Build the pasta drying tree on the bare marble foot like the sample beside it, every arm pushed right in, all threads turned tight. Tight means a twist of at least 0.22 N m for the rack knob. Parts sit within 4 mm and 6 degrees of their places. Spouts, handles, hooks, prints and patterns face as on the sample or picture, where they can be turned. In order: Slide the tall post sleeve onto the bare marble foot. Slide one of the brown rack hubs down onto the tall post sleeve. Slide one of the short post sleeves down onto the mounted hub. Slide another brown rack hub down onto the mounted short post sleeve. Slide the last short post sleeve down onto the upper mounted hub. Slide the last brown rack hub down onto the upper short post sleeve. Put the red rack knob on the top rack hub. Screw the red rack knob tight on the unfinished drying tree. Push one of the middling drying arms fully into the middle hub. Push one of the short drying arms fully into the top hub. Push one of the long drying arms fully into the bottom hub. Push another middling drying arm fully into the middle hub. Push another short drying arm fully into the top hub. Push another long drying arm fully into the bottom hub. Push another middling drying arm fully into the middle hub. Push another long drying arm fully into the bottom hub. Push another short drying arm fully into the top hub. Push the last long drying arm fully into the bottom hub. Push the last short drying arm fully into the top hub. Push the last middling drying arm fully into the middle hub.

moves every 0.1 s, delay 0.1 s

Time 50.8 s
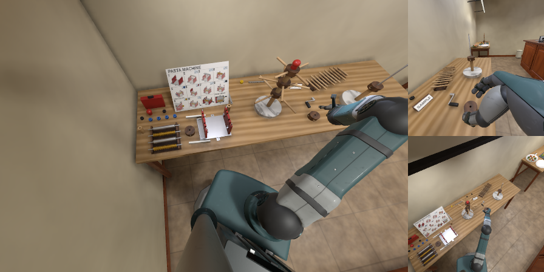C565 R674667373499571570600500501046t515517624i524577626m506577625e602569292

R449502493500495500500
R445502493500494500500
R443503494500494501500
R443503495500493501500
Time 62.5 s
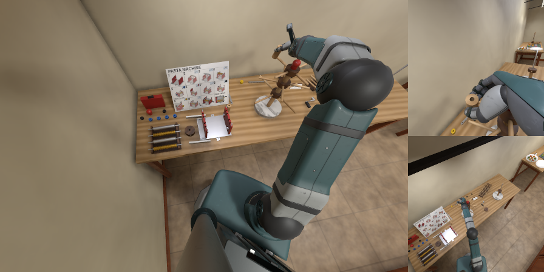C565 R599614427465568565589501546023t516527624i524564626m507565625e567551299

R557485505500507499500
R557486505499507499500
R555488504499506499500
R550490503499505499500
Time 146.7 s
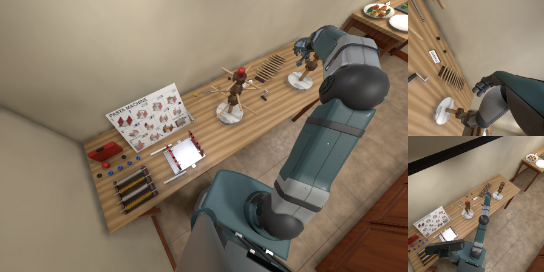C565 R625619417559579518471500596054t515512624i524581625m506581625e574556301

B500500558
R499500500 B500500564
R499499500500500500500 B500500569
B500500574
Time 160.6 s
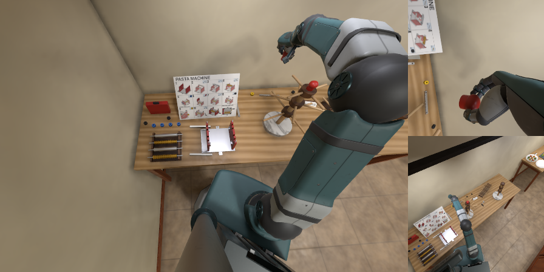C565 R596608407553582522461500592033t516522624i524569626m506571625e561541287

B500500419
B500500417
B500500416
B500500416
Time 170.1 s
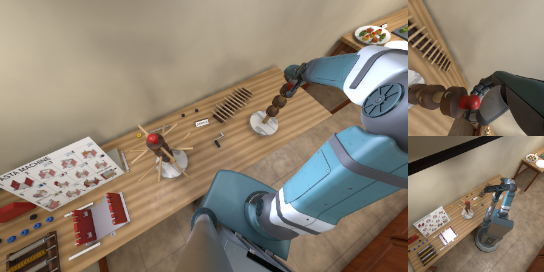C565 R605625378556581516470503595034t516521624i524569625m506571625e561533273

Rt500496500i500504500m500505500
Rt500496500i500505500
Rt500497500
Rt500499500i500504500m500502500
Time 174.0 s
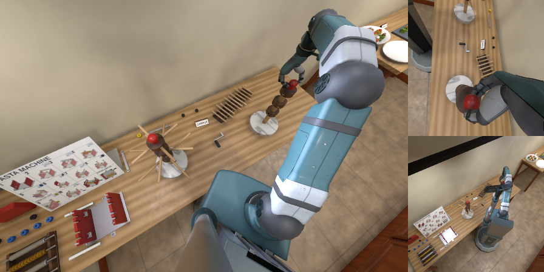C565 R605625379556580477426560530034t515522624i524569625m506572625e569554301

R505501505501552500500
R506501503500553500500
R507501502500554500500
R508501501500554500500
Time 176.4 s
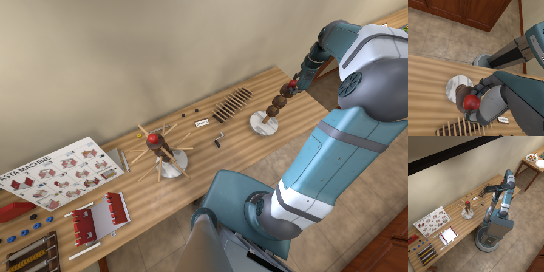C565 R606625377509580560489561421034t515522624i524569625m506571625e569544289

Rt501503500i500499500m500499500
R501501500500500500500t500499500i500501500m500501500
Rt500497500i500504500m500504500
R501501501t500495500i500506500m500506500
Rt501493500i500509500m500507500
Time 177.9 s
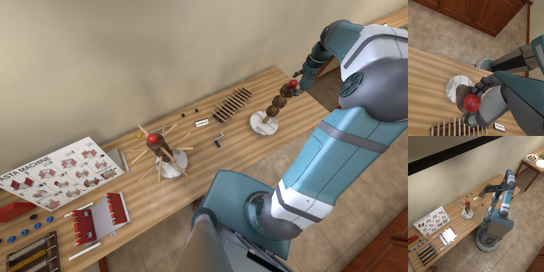C565 R606624377494580560508560421050t515515624i524579625m506579626e569544289

R505500502500454500500
R504500503500453500500
R504500504500452500500
R504500505500451500500
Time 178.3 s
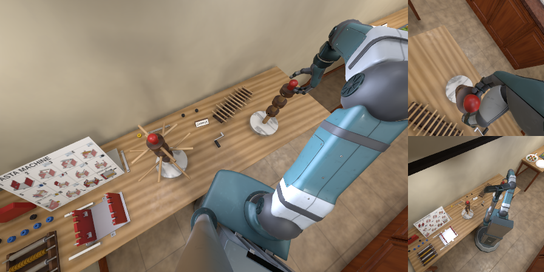C565 R607624378457580542557560444050t515515624i524579625m506579626e572546291

R503500505500451500500
R501500506501450500500
R500500506501450500500
R499500506500450500500
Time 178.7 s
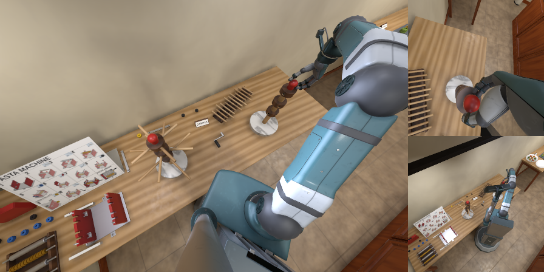C565 R607624379440580501580560499050t515515624i524579625m506579626e576551295

R498500505500448500500
R497500505500448500500
R495500504500448500500
R494500503500447500500
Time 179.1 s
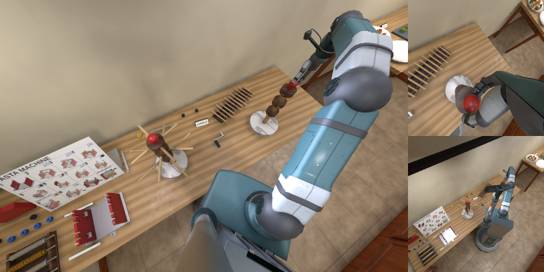C565 R607625379457580458557560556050t515515624i524579625m506579626e577558302

R494500503500447500500
R494500501500447500500
R494500500500446500500
R494500498500446500500
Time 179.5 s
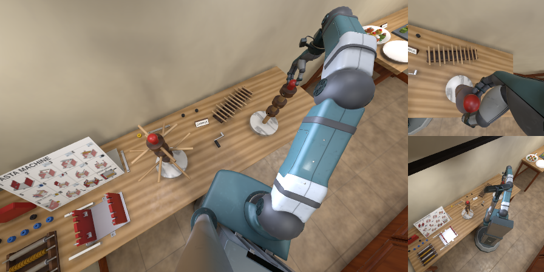C565 R606625380501580440499560580050t515515624i524579625m506579626e576562306

R494500497500447500500
R495499496500447500500
R496499496500448500500
R497500495500448500500
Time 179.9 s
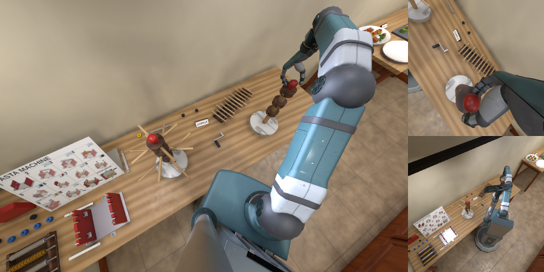C565 R605624379544580460441560554050t515515624i524579625m506579626e572559304

R498500494500448500500
R499499494500449500500
R500499494500450500500
R501500494500450500500
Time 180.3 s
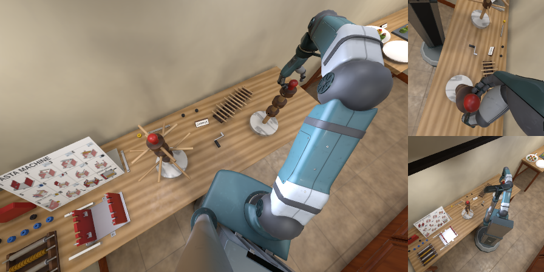C565 R605624378560580503420560497050t515515624i524579625m506579626e568552299

R503500494499451500500
R504500495499453500500
R503501497500460500500
R502502498500469500500
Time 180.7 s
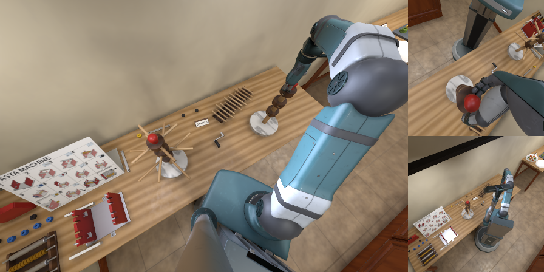C565 R606625378543580542442560445050t515515624i524579625m506579626e567546293

R501502499500483500500
hold
R500500500500499500500
hold
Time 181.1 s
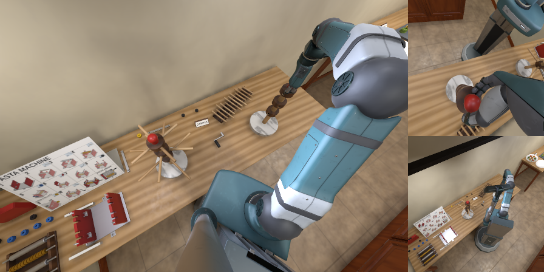C565 R606625378533580550456560434050t515515624i524579625m506579626e567545291

hold
Rm500499500
Rt500505500i500498500m500497499
Ri500495500m500495500
Rt500505500m500495500
Rt500504500i500495500m500495500
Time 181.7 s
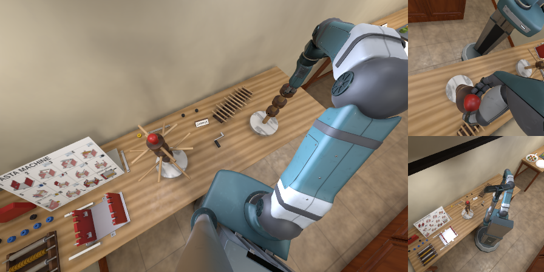C565 R606625378533580550456560434043t515518624i524576625m506576625e567545291

Rt500504500i500495500m500495500
Rt500504500i500495500m500495500
Rt500499500i500495500m500499500
R501500500i500495500
Rt500504499i500499500m500497499
Rt500509498i499498499m500495498
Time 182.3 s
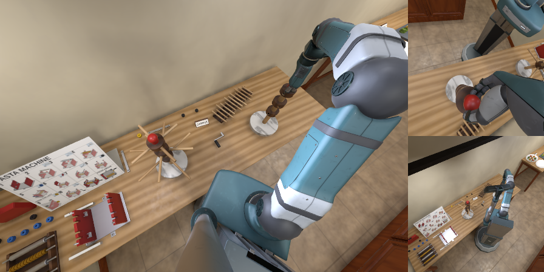C565 R606625377533580550456560433037t515519625i524570626m506573626e567545291

R500500500500502500500i499498499
R499500501500512500500t500507499i499497499
R498500502500525500500t501507499i500496499m500494499
R498500504500536500500
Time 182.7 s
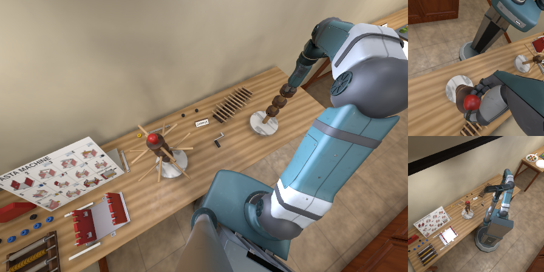C565 R605625378539580545448560440034t514522624i524569625m506572625e567545292

R498501505500544500500t502507499m500495499
R499501506500549500500
R500501506500550500500t502509499
R501501507501550500500t502510498m500494498
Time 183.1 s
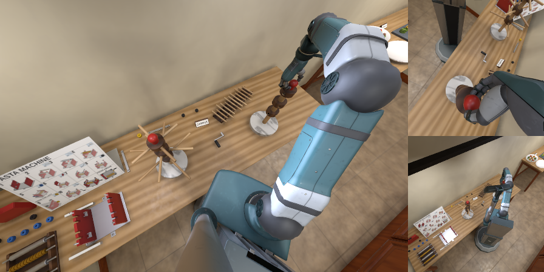C565 R605625378559580510421560486034t514522624i524569625m506572625e568549297

R502501506501551500500i499496499
R504501506500552500500t502510498
R505501505500552500500
R506501504501553500500
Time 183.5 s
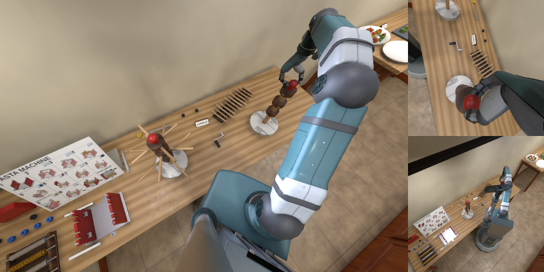C565 R605625379550580466434560545033t515522624i524569625m507572625e570556303

R506501503501553500500
R507501502500553500500
R508501501500553500500
R508501499500554500500
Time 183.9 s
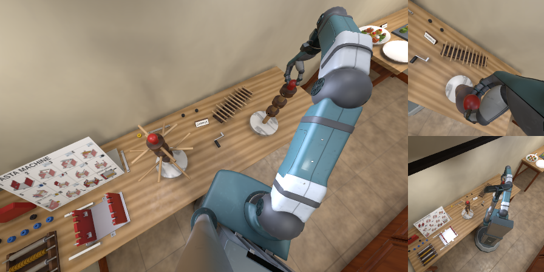C565 R606625380504580440495560580033t515522624i524569625m507571625e575562306

R507501498500554500500
R507501497500554500500
R506501496500553500500
R505501495500553500500
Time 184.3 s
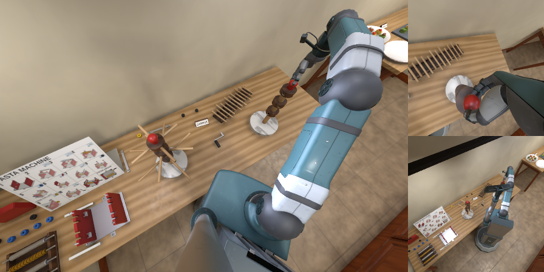C565 R607625379463580452549560563033t515522624i524569625m507571625e577561304

R504501494500552500500t501509499i499497500
R502501494500552500500t501510498
R501501494500551500500m499496500
R500501494500550500500t502511498m499496499
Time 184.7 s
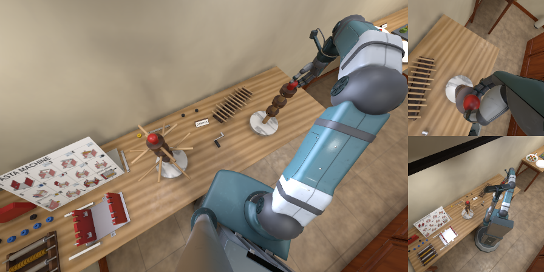C565 R607625379440580493579560509033t515521624i524569625m507570625e577554298

R499501494500550500500i500496499
R498501494500549500500m500496499
R497501495500549500500
R496501497499548501500i499497499
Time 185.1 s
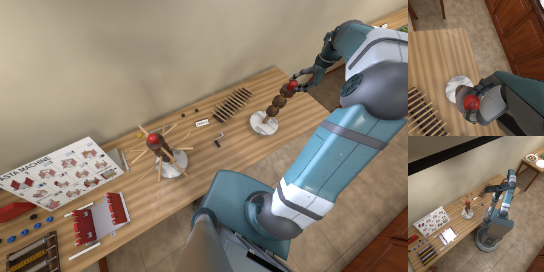C565 R607625378452580536564560453033t515521624i524568625m506570625e574547292

R495501498499547501500
R495501499500547500500
R495501499500546500500
R496501500500539500500
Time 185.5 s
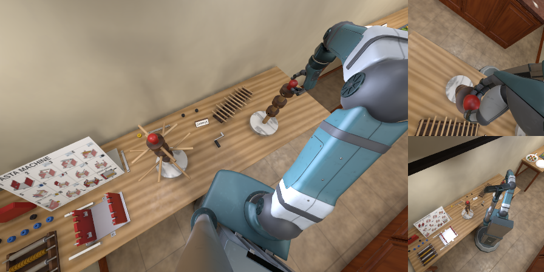C565 R606625377488580559517560422033t514521624i524568625m506570625e570544289

R497501501500530500500
R499501501500517500500
Rt502509499i500498500m500497500
Rt501503500i500499500m500499500
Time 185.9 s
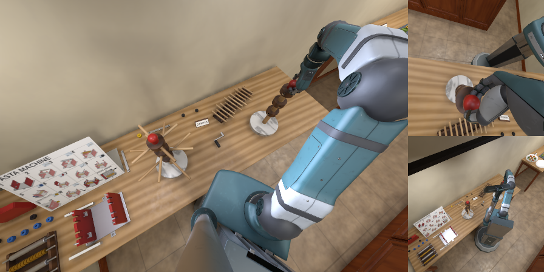C565 R606625377510580559487560421033t515521624i524568625m506570625e569544290

Rt500499500i500501500m500501500
R501501501500500500500t500497500i500503500m500504500
Rt500495500i500506500m500506500
Rt501493500i500509500m500508500
Rt501495500i500508500
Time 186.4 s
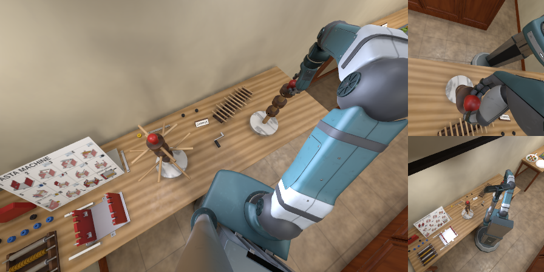C565 R606626377510580559487560421039t514518624i524571625m506573625e568544290

Rt501498500
Rm501502500
hold
hold
hold
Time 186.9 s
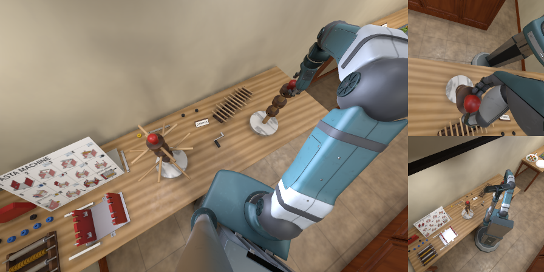C565 R606626377510580559487560421050t515514624i524579625m507579625e568544290

R502499500500488500500
R503497501500475500500
R505498501500464500500
R506500501500457500500
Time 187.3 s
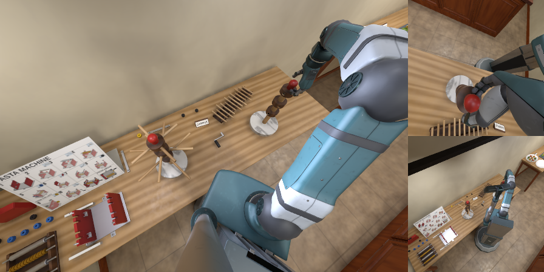C565 R606625378494580560507560421051t515514625i524579625m507579625e569544290

R505500502500454500500
R504500503500452500500
R504500503500452500500
R504500504500452500500
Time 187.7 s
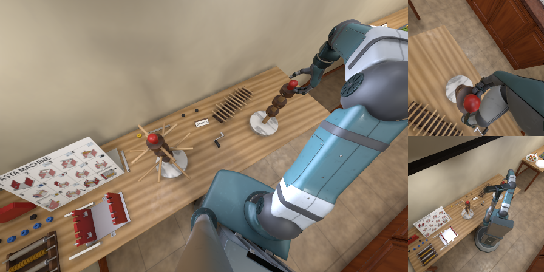C565 R607625378457580542557560444051t515514625i524579625m507579625e572546291

R503500505500451500500
R501500506501450500500
R500500506501450500500
R499500506500450500500
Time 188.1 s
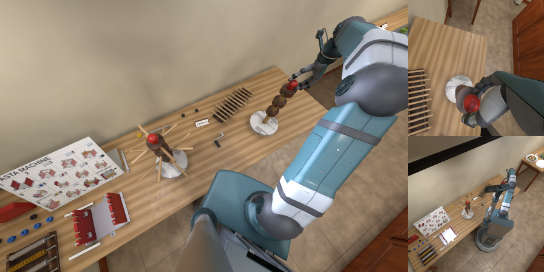C565 R607625379440580501580560499051t515514625i524579625m507579625e576551295

R498500506500448500500
R497500505500448500500
R495500504500448500500
R494500503500447500500
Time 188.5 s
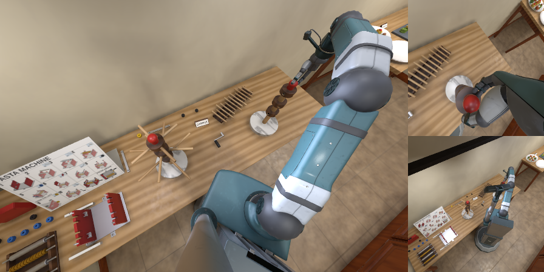C565 R607625379457580458557560555051t515514625i524579625m507579625e578558302

R494500503500446500500
R494499502500446500500
R494500500500447500500
R494500498500447500500
